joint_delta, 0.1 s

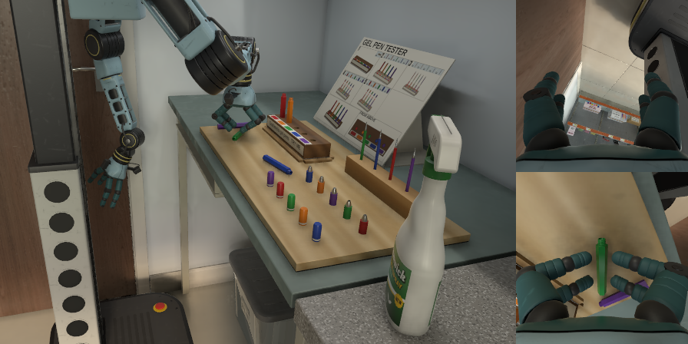R joints 33 26 -70 104 40 -91 -76, 351 -58 940, -1 0 -100, -81 59 1, 22, tips 19 -19 109, 19 19 109, -19 19 109, -19 -20 109. L joints -13 22 -51 45 -147 49 -46, -20 284 642, -51 8 -86, 27 -93 -25, 112, tips 19 66 131, 19 -66 131, -19 -66 131, -19 66 131. Torso joints 898. Base. Camera 15 -1149 1323, 32 86 -40, 94 -32 5

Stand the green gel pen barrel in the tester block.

R492496491475488526494501t500500500i500501500m500501500r500500500 L500500500499500500500500r500500500 B500500500
